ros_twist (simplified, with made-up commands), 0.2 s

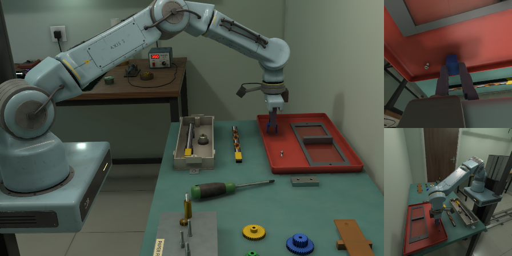R 648 321 43, 0 0 -100, 0 -100 0, 19. Base. Camera 481 -853 498, -6 93 -37, 100 4 -5

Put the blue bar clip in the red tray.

twist: {linear: {x: 0.001, y: 0.000, z: -0.024}, angular: {x: 0.00, y: 0.00, z: 0.04}}
gripper: {position: 0.029}
cmd_vel: {linear: {x: 0.000, y: 0.000}, angular: {z: 0.00}}
